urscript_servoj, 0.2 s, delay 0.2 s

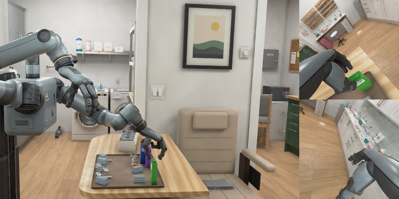R joints 94 145 -69 121 -81 81 -147, 349 -453 1260, 0 1 -100, 83 -56 0, 96, tips 17 -13 122, 29 106 123, 6 107 125, -18 107 121. L joints 63 5 -60 76 20 -88 76, 620 -140 992, 4 0 -100, -100 -7 -4, 34, tips 17 -22 124, 26 -72 125, 6 -72 125, -13 -40 66. Torso joints 696. Base. Camera 520 -1507 1424, 5 99 -13, 100 -5 3
servoj([1.6320, 2.5313, -1.2047, 2.1088, -1.4122, 1.4127, -2.5658]) # right
rq_move(0) # right
set_thumb([0.017, -0.013, 0.122]) # right
set_index([0.029, 0.106, 0.123]) # right
set_middle([0.006, 0.107, 0.125]) # right
set_ring([-0.018, 0.107, 0.121]) # right
servoj([1.1054, 0.0916, -1.0521, 1.3205, 0.3466, -1.5342, 1.3308]) # left
rq_move(165) # left
set_thumb([0.017, -0.022, 0.124]) # left
set_index([0.026, -0.072, 0.125]) # left
set_middle([0.006, -0.072, 0.125]) # left
set_ring([-0.013, -0.040, 0.066]) # left
set_torso([0.696])
set_base([0.000, 0.000, 0.0000])

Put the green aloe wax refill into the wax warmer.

servoj([1.6323, 2.5327, -1.2055, 2.1089, -1.4118, 1.4123, -2.5669]) # right
servoj([1.0640, 0.0879, -1.0822, 1.2959, 0.3196, -1.4759, 1.3394]) # left
set_thumb([0.017, -0.021, 0.124]) # left
set_middle([0.006, -0.071, 0.125]) # left
set_base([0.000, 0.000, -0.0001])
